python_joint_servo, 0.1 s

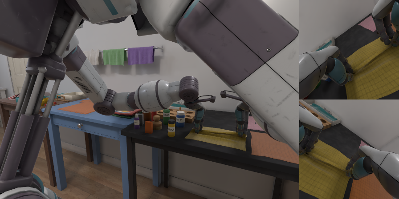R joints 21 46 -7 121 34 -71 22, 594 -343 821, 0 0 -100, 99 11 0, 0, tips 22 51 154, 30 69 154, 5 62 154. L joints 63 12 -73 109 5 -100 78, 576 -157 801, 2 0 -100, -100 -8 -2, 0, tips 21 -41 153, 30 -58 153, 6 -58 154. Torso joints 481. Base. Camera -199 -388 1120, 81 55 -21, 56 -83 -1
right.servo_j([0.371, 0.809, -0.126, 2.118, 0.593, -1.231, 0.385])
right.gripper.move(0.000)
right.move_thumb(0.022, 0.051, 0.154)
right.move_index(0.030, 0.069, 0.154)
right.move_middle(0.005, 0.062, 0.154)
left.servo_j([1.091, 0.215, -1.279, 1.897, 0.080, -1.745, 1.364])
left.gripper.move(0.000)
left.move_thumb(0.021, -0.041, 0.153)
left.move_index(0.030, -0.058, 0.153)
left.move_middle(0.006, -0.058, 0.154)
torso.move(0.481)
base.move(0.000, 0.000, 0.000)

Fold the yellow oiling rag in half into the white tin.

right.servo_j([0.372, 0.811, -0.125, 2.121, 0.595, -1.235, 0.386])
right.move_thumb(0.024, 0.070, 0.147)
right.move_index(0.029, 0.058, 0.150)
right.move_middle(0.006, 0.056, 0.151)
left.servo_j([1.093, 0.216, -1.277, 1.900, 0.080, -1.748, 1.362])
left.move_thumb(0.023, -0.057, 0.148)
left.move_index(0.029, -0.049, 0.150)
left.move_middle(0.006, -0.054, 0.152)
